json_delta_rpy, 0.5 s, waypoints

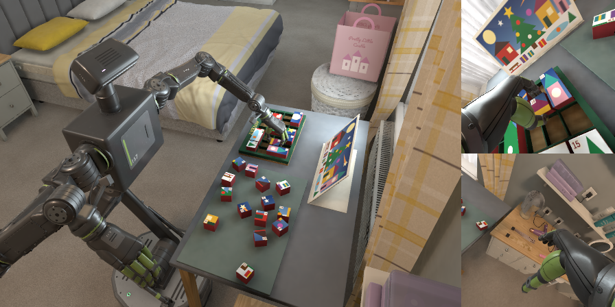R 351 -409 1177, 0 -1 -100, 100 0 0, 96, tips 15 -12 123, 21 106 124, 4 106 125, -13 107 122, -28 104 102. L 445 525 813, 0 -1 -100, -100 1 0, 41, tips 15 -18 125, 24 -74 126, 6 -74 125, -10 -43 56, -22 -42 51. Base. Camera 739 -706 1909, -29 67 -68, 93 36 -4

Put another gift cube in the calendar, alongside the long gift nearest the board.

{"right": {"position": {"x": -0.2, "y": -0.3, "z": 0.0}, "rotation": {"roll": 0.1, "pitch": 0.0, "yaw": 0.0}, "thumb": {"thumb_x": -0.1, "thumb_y": 0.0, "thumb_z": 0.0}}, "left": {"position": {"x": -0.1, "y": -0.1, "z": -0.4}, "grip": 0.53, "thumb": {"thumb_x": 0.1, "thumb_y": 5.1, "thumb_z": 0.2}, "index": {"index_x": 0.2, "index_y": -5.0, "index_z": 0.2}, "middle": {"middle_x": 0.1, "middle_y": -4.8, "middle_z": 0.3}, "ring": {"ring_x": -0.5, "ring_y": 0.5, "ring_z": 0.6}, "little": {"little_x": 0.8, "little_y": 0.8, "little_z": 0.7}}, "base": {"forward": 0.0, "left": 0.2, "turn_left": 0.0}}
